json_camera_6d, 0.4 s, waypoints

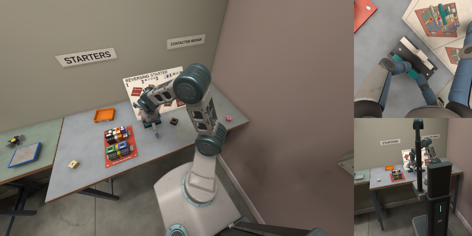R -175 16 815, -12 38 92, 92 -30 24, 19, tips 0 -18 158, 123 0 139, 0 20 158, -123 0 139. Base. Camera 696, 0 -63 -78
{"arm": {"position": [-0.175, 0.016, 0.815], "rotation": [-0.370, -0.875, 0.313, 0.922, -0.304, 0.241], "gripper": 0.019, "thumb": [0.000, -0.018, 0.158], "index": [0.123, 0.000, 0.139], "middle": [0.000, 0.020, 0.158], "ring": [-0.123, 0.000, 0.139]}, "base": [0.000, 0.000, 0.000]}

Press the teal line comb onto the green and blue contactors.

{"arm": {"position": [-0.175, 0.013, 0.810], "rotation": [-0.369, -0.875, 0.313, 0.922, -0.303, 0.241], "gripper": 0.002, "thumb": [0.000, 0.008, 0.140], "index": [0.113, 0.000, 0.147], "middle": [0.000, -0.019, 0.129], "ring": [-0.113, 0.000, 0.147]}, "base": [0.000, 0.000, 0.000]}
